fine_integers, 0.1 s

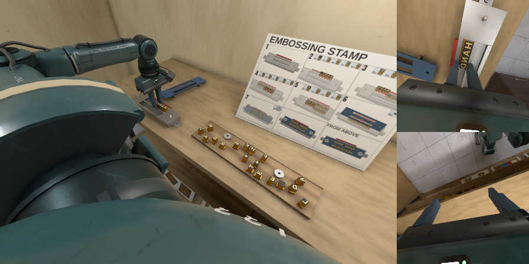R 260 -404 257, 0 0 -100, 0 100 0, 110. L 304 574 39, 0 0 -100, -99 -16 0, 19. Base. Head 49 47. Camera 81 61 438, 45 52 -73, 76 -65 0
25984,-40433,25726,5,-31415,3,11000,30424,57416,3923,23943,-20322,15,1885,0,0,0,8612,8174

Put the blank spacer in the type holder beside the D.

25980,-40437,25727,6,-31412,5,11000,30477,57313,5336,23942,-20326,25,1885,-9,12,1,8607,8175
